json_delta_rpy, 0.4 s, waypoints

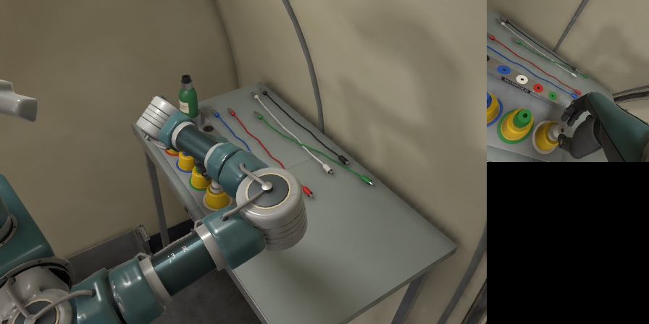R 502 58 102, 2 -1 -100, 94 -33 2, 21, tips 15 28 124, 24 65 125, 6 64 125, -10 40 66, -22 39 59. Base. Camera 75 -530 794, 49 56 -67, 75 -66 0

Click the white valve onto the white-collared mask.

{"arm": {"position": {"x": -0.4, "y": 0.2, "z": -1.6}, "grip": 0.11, "thumb": {"thumb_x": 0.0, "thumb_y": 4.2, "thumb_z": 0.2}, "index": {"index_x": 0.0, "index_y": -7.0, "index_z": 0.0}, "middle": {"middle_x": 0.0, "middle_y": -7.4, "middle_z": 0.0}, "ring": {"ring_x": 0.0, "ring_y": 0.2, "ring_z": 0.1}, "little": {"little_x": 1.0, "little_y": -0.1, "little_z": 0.0}}, "base": {"forward": 0.0, "left": -0.2, "turn_left": 0.0}}
